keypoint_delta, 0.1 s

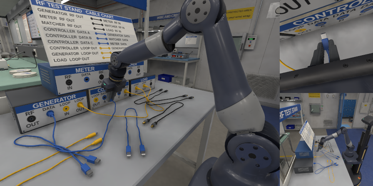R -148 260 655, -30 91 28, 67 0 74, 14. Base. Camera 319, 1 33 94, 100 -2 0

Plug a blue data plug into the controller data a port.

R498500502504500505495500494 B500500500
